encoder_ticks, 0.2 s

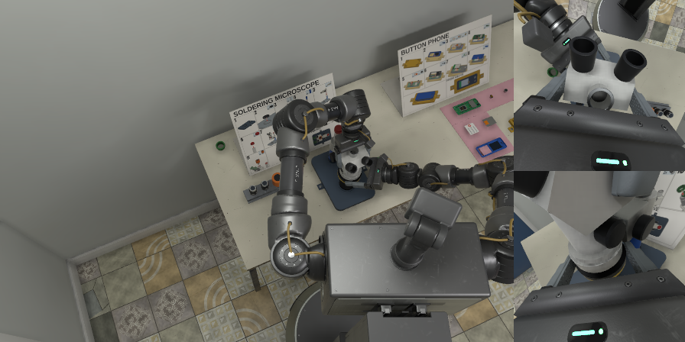R joints 61 27 -114 90 12 2 -120, 511 23 123, 26 89 -38, 96 -28 1, 87. L joints 98 1 -119 76 -60 33 10, 514 29 228, -30 -12 -95, -38 92 0, 98. Torso joints 827. Base. Camera -236 277 1704, 43 6 -90, 1 -100 -6
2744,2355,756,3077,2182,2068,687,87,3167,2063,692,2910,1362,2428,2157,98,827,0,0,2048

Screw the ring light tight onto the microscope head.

2762,2349,747,3052,2159,2125,685,83,3170,2059,690,2904,1358,2441,2152,85,827,0,0,2048
